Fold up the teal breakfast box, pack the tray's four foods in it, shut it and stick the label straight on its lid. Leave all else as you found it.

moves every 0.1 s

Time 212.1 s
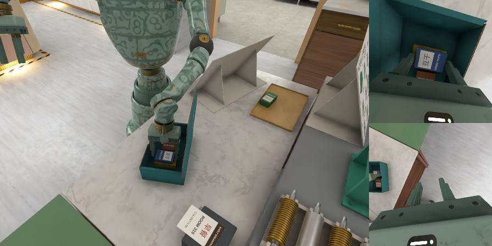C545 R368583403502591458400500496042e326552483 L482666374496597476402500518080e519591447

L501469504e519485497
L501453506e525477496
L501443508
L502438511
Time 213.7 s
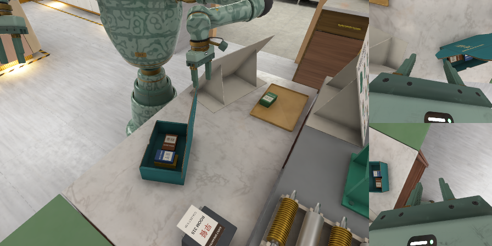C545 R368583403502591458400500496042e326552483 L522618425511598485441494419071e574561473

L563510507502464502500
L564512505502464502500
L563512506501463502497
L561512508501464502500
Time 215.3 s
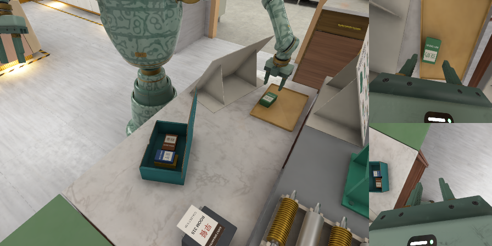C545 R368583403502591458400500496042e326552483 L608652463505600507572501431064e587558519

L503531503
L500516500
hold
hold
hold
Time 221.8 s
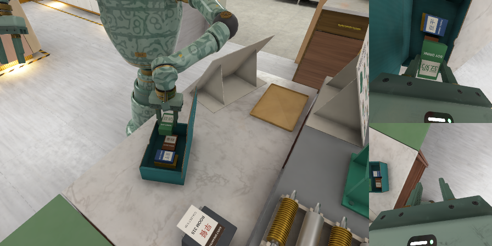C545 R368583403502591458400500496042e326552483 L485645393499600492402500518049e538572446

L502516494
hold
hold
hold
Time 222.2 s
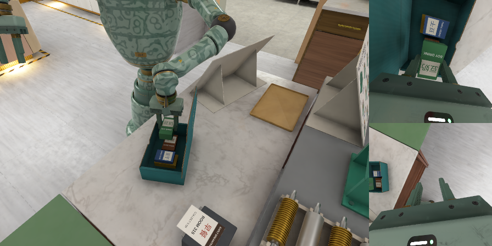C545 R368583403502591458400500496042e326552483 L486647392499600491402500518049e537575446

hold
hold
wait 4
L501513501
L501527501
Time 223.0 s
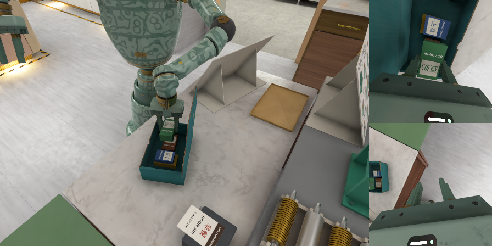C545 R368583403502591458400500496042e326552483 L486651393499600492402500518049e537576446

L500531501
L500527500e492512500
L500521501
L500515501
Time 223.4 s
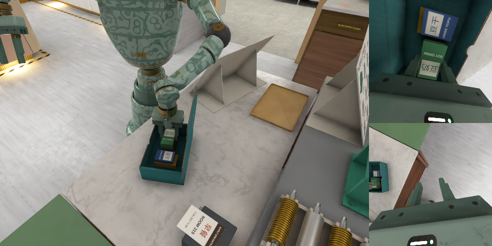C545 R368583403502591458400500496042e326552483 L486662393499600492402500518049e533582447

L500507501
L500501500500500500509
hold
hold
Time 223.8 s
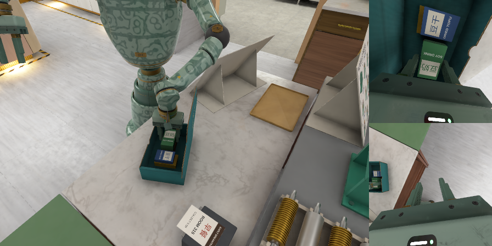C545 R368583403502591458400500496042e326552483 L486664392499600492402500518058e533583447

L500500501
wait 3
L500487500
L500473500
L499458500
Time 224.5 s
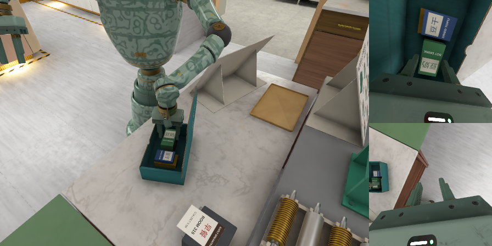C545 R368583403502591458400500496042e326552483 L486658392499600491402500518058e534580446

L497450501
L490444502499499500500
L484443503499497500495
L476444504499496500500
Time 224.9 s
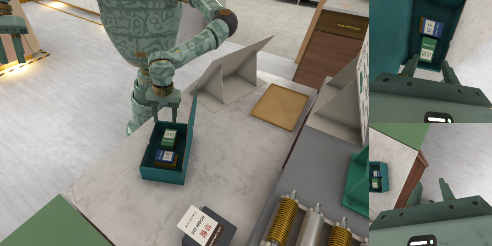C545 R368583403502591458400500496042e326552483 L482636393499599490401500516053e537568445

L470447504498495500492e485466492
L468449505498494500500
L468449505498494500491
L468449506498494500500
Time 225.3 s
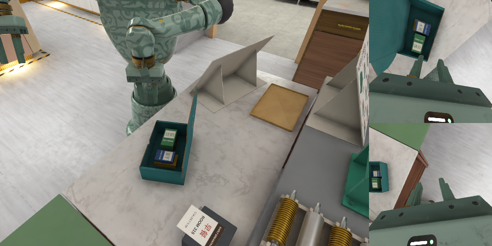C545 R368583403502591458400500496042e326552483 L469614395500599487400501507036e530554442

L467449506498494501492
L467449505498494501500
L468449505498495500491
L468449505497495500500
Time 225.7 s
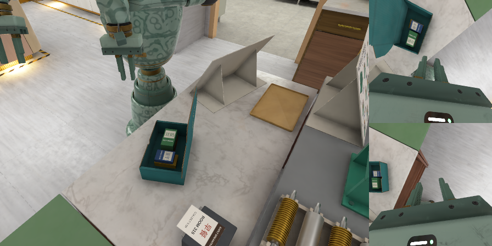C545 R368583403502591458400500496042e326552483 L457595397500599484400500499019e518540442

L468450506497494500492
L470452506498494500500
L473457505498495501496
L478465504498497501500
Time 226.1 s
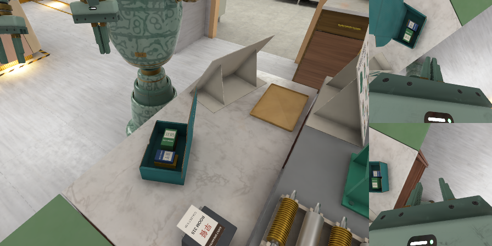C545 R368583403502591458400500496042e326552483 L443572399502598481400500490004e504528445

L485475503498498500495
L492487502
L498496501500499500500
hold
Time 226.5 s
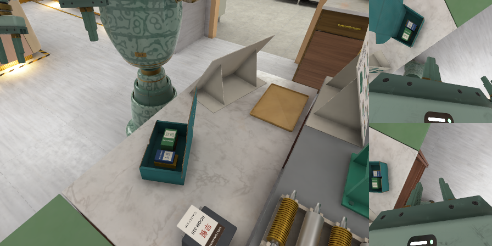C545 R368583403502591458400500496042e326552483 L438565400503598479401500488000e498525448

hold
hold
hold
B500499502
B502495507
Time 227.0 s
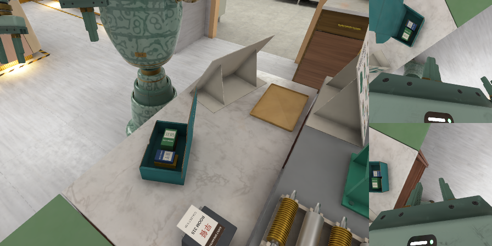C545 R368583403502591458400500496042e326552483 L439565400503598480401500487000e498525448

B504488515
B506482524
L498500500 B508476532
B510470539
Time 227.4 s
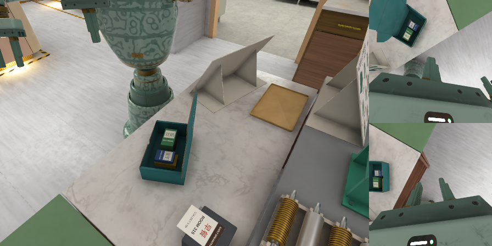C545 R370583396505591458401500489042e323552473 L441565397504598480402500481000e497525449

B512465546
B514461553
B516456559
B518452565
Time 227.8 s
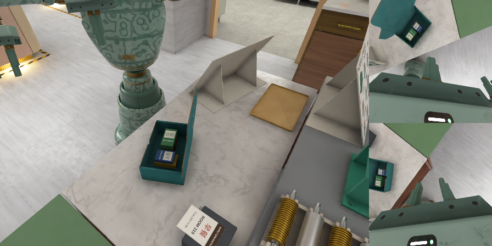C545 R376583381511591459403500474042e318552450 L446565393507598481406500466000e494525453

B520448571
B521445574
B522443578
B523441580
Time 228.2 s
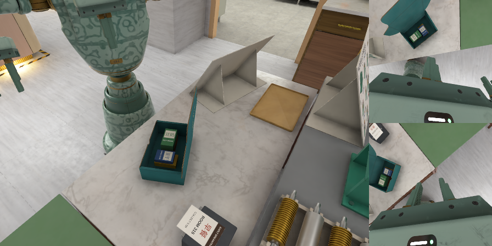C545 R388583363519591462410500456042e318552415 L454565389511598482414500449000e489525457

B524439582
B524438583
B525438585
B524439584
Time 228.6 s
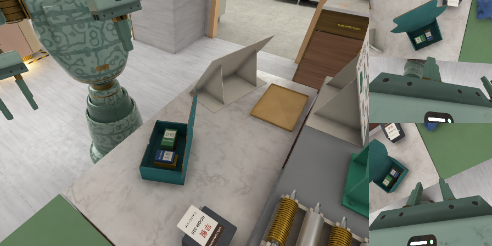C545 R407583344527591468424500435042e327552378 L465565385515598485429500429000e482525460

B524440582
B523441580
B522443577
B521445574
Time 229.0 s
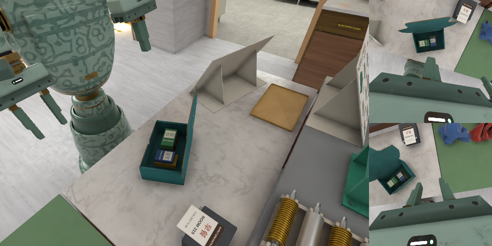C545 R433583330535591477444500417042e344552344 L478565385518598490451500413000e475525461

B520449569
B518453564
B516457558
B514461552
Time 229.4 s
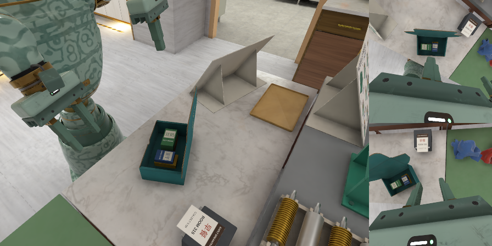C545 R451584324538591483459500409042e364552321 L486565386519598493467500406000e469525461

B512466545
B509472538
B507477531
B506483522
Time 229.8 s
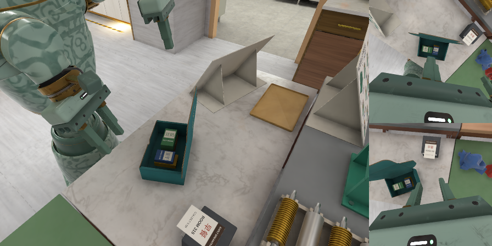C545 R466584322540591489472500404042e377552309 L492565389520598496481500402000e465525461

B504489514
hold
hold
hold
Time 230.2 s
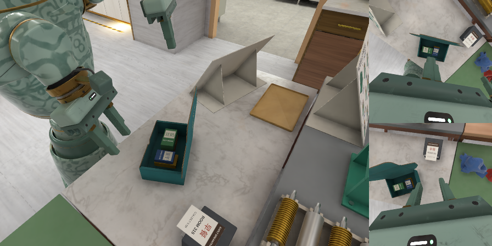C545 R469584322541591490475500403042e381552306 L493565389520598497483500401000e465525460

R500501501 L500501501
R500508499e502509499 L501508499e503507500
R500515499e503518497 L501515499e505514500
R501522500500500501500e504525496 L501522500500500501500e507520501
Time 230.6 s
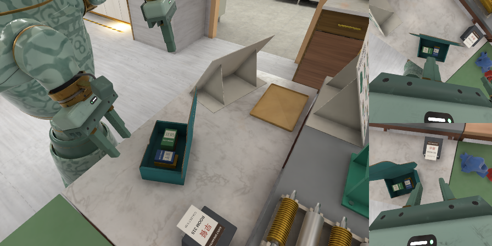C545 R469587322541591490475500403042e381556306 L493569389520598497483500401000e466528460

R501526500e504528495 L501526500e509522502
R500529500e502530495 L500530500e510523502
R499524500e502526495 L499524500e509520502
R500521500e502523495 L499520500e507518501
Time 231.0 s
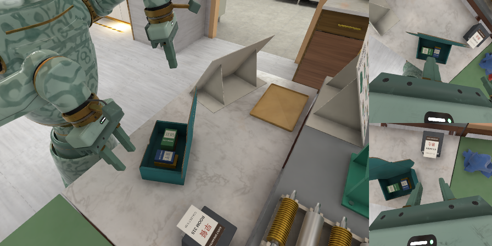C545 R470599322540591490475500403042e382568304 L494581389520598497483500401000e470537461

R500521501e503523495 L500520501e507518501
R500521501e503524495 L500521501e507518501
R499521500e502524495 L499521500e507517501
R498518500e502522495 L498519500e506515501
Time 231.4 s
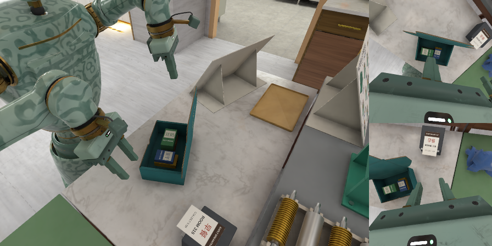C545 R470609322540591490475500403042e384578301 L494590389520598497483500401000e473545462

R498515501e502521495 L498515501e505513502
R499510501500500499500e502517495 L498510502500500499500e503510502
R499503501e501509497 L498503501e500502501
hold
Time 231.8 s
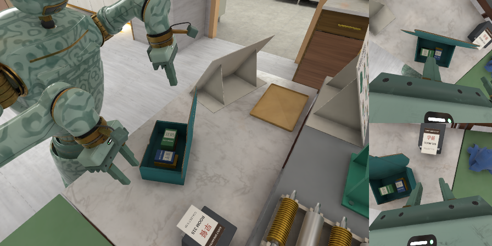C545 R469613322541591490475500403042e384585299 L493595389520598497483500401000e475549463

hold
hold
hold
R507512501500495500500 L508503497500500501500
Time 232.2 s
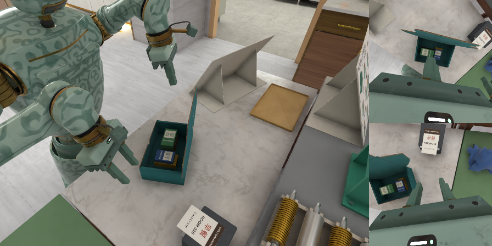C545 R469613322541591490475500403042e384585300 L493595389520598497483500401000e474548463

R514524502501489499503 L516505494
R526535502501482498500 L525509490500500502500
R537539501501479497505 L528510489500500502500
R547531501500485495500 L524508491500500501500
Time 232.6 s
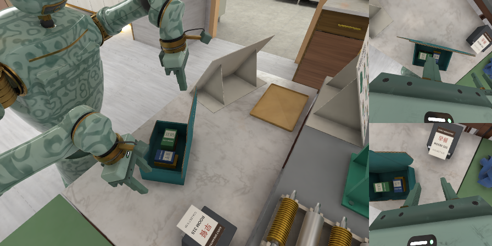C545 R480626323544590501498502400050e389594301 L503598385518598497483500401000e475554457

R551519500499494494500 L518506493500500501500
R544508499499499494500 L510503496
R532501499499500495500
R517498499
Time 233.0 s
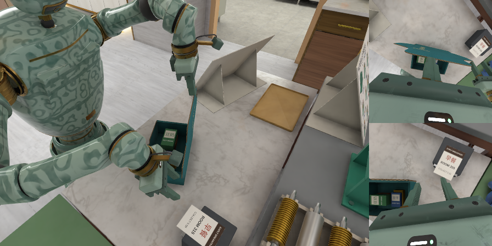C545 R498631322550587502504501400050e402599307 L508600383516599497483500401000e475557452

hold
hold
hold
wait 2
R500499501
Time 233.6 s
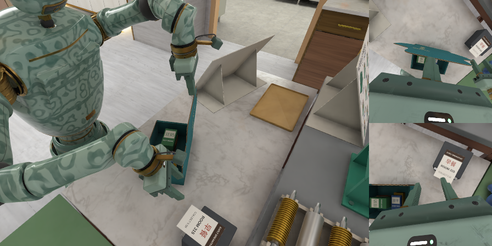C545 R500631322551586502504500400050e403599308 L508600383517599497483500401000e475557452

R500498501
hold
hold
hold
L504501499
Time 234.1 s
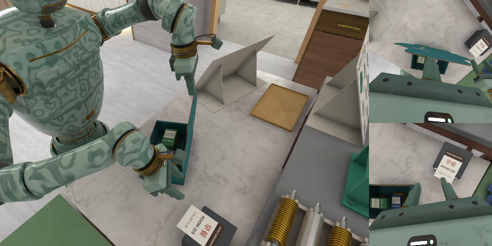C545 R500631322551586502503500400050e403599308 L508600383517599497483500401000e475557452

L507503498
L503508499
L496512501
L490510503
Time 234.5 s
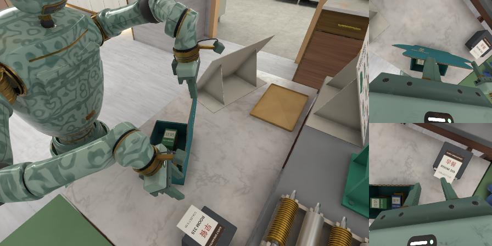C545 R500631322551586502503500400050e403599308 L509602382517599497483500401000e475559452

L485509503
L480513504
L477517504
L480522504
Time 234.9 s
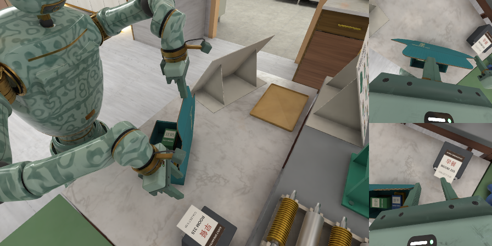C545 R500630322551586502503500400050e403599308 L501603384518598496483499401000e476556457

L485526503
L488526503
L487522503
L488522502
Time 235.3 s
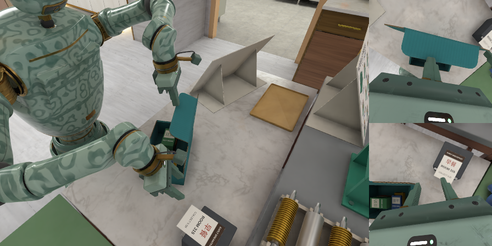C545 R500631322551586502503500400050e403599308 L494613385517599497483500401000e479559459

L492523502
L497524501
L501523500
L505521500
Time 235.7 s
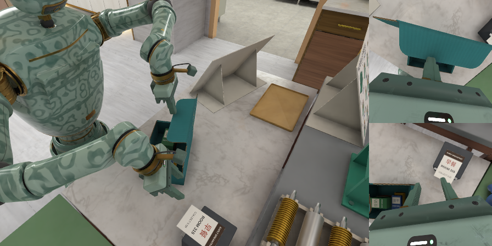C545 R500631322551586502503500400050e403599308 L492622385516599497483500401000e480563460

L507518499
L505512500
L502505500
hold
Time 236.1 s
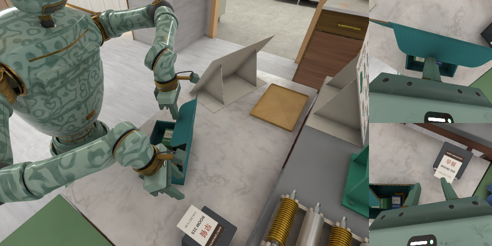C545 R500631322551586502503500400050e403599308 L494627385516599497483499401000e481566459

hold
L490502505500500499500
L480503511500500497500
L480504524499501495500
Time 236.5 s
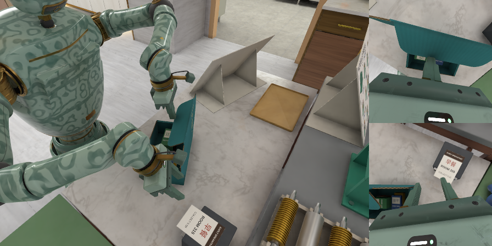C545 R500631322551586502503500400050e403599308 L490628387519598497483500402000e482565461

L487505537498503494510
L500505548498505493509
L512504553498507492518
L517504555498507492500
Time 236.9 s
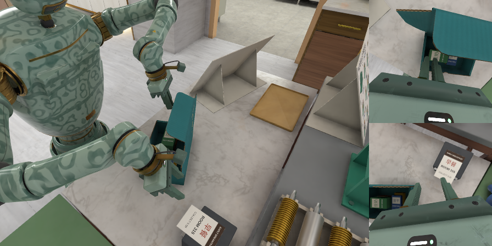C545 R500631322551586502504500400050e403599308 L488630403527596492477499403008e485563481

L519504555498507491517
L525503553497507490500
L533503547497507490516
L541502530498505491500
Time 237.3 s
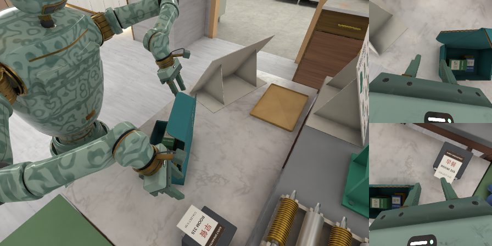C545 R500631322551586502503500400050e403599308 L500632427540590483465498406050e485570508

L545500512500502493500
L538498499500500495500
L528498495
L515498496500500498500
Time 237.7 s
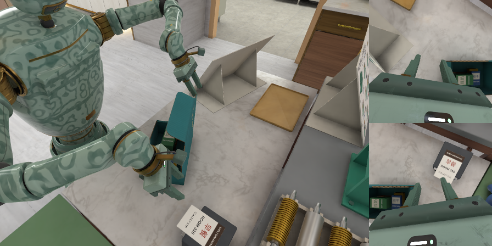C545 R500631322551586502503500400050e403599308 L516632429546587481463499407050e485574511

hold
hold
hold
hold
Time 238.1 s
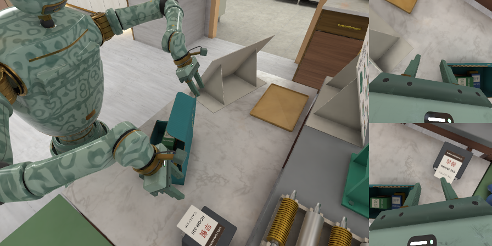C545 R500631322551586502503500400050e403599308 L518632429547586481463500407050e485574510

R502499507499499500500 L499499492501502500500
R503499514498499500500 L497499485501504499500
R496499513500500500500 L491499488500501500500
R487500511502502500500 L484500495498498501500
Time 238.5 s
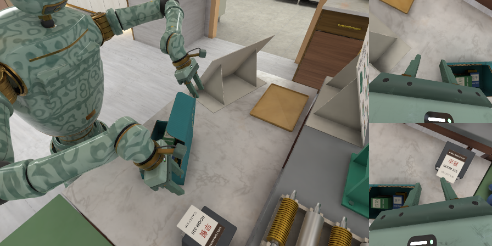C545 R499631325550586500503499400049e403599308 L516632426547586482462501408049e486573507

R482501513504503501500 L479500494496497502500
R482501516506504502500 L477501492495496504500
R484502519508502503500 L478502489494498505500
R485504520509499504500 L480504488493501506500
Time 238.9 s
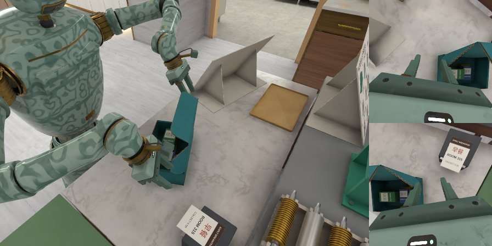C545 R492631331548587505498507400050e399599306 L506632422543587477465493407050e486573507

R489504522508494505500 L483504486494506508500
R495504522506488506500 L487503484496511508500
R502502518504479504500 L495502484499521505500
R506500514502471502500 L501501487500529502500
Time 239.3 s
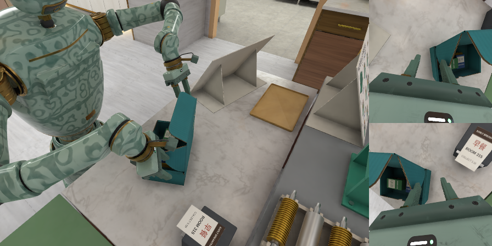C545 R490632338539589522520515403050e401599307 L503633416528590466446486417050e486576507

R509499511499468500500 L505500488501532500500
R510499510498468498500 L506499489501532498500
R510499509498468497500 L506498489501531497500
R509499508498469497500 L505499489501531496500
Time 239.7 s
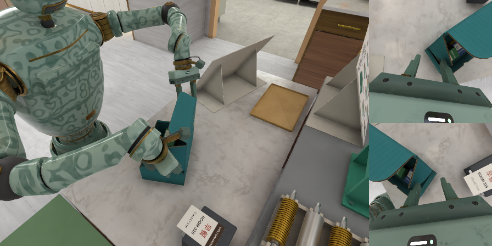C545 R495632342527590535563511423050e409601312 L505633411512590457414488450050e487582507

R509498510498470495500 L504498488500531495500
R508498511500471494500 L503498488499530494500
R507498511501471493500 L502498488497529493500
R506497511501471493500 L501498488497529493500
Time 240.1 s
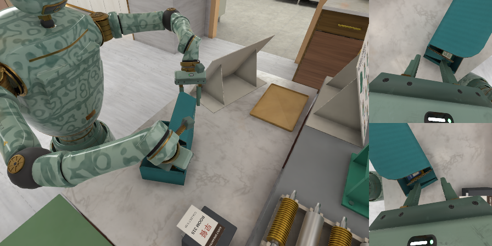C545 R498631346517588545590504458050e417601319 L507632406500588452400496493050e488586503

R506497511500471493500 L501498488497529493500
R506498511500473493500 L502499489497527494500e502506486
R504499507500483495500 L501499493498517496500
R501499503500494498500 L500499498499506498500
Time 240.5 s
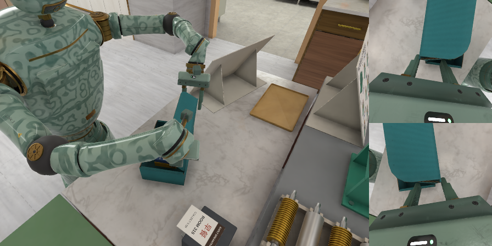C545 R500631350509587549599496488050e424599326 L508632403491587451403503524050e489589498

hold
L500500500500500500500
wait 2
L499499500
hold
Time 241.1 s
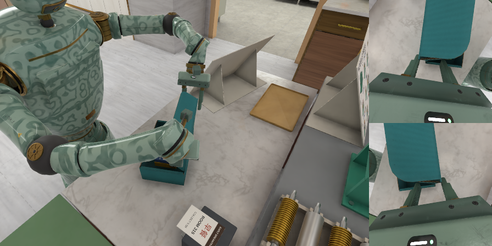C545 R500631350509587549599496488050e425599327 L508632403491587451403503525050e489589498

R498499501 L498499500
R493500503500497498500 L493501499500503498500
R488502506500494496496 L487502499499506496496
R484504506499495494500 L483504501499505494500
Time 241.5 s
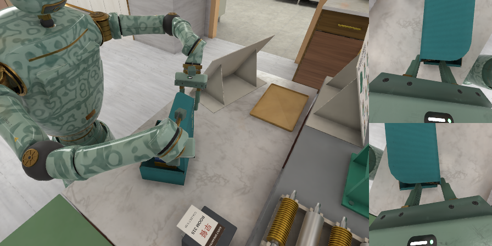C545 R497632351510587549599493493046e422601324 L504632402492587451405507530046e489590498

R481507505499498494500 L481507503499502494500
R480510504499500493500 L480511503499500493500
R480513505499500493500 L480514502499500493500
R481515505499498492500 L481516502499502493500
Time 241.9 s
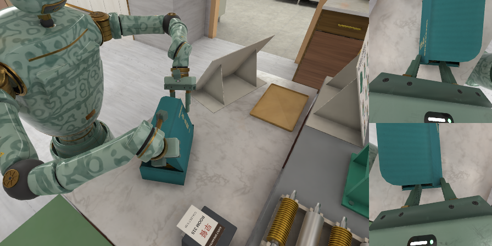C545 R489636353519586547598482495047e412609316 L496637404500586450406518530046e488592503

R482516504499496492503 L482516503499504492503
R483516503499495493500 L483516503499505492500
R482517503498493494506 L482517504500507493507
R481519502498490496500 L481519505501510495500
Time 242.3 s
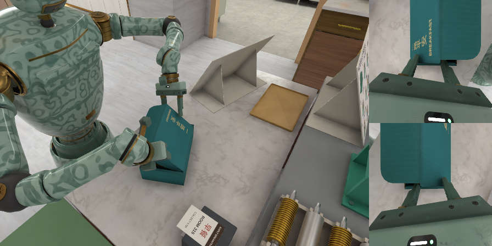C545 R481643354524586546596471504056e402617313 L489644405505586449412529538056e487596506

R481520502498489498512 L482520506501511497512
R487513501499493499500 L489513504
L495505502500502500500
hold
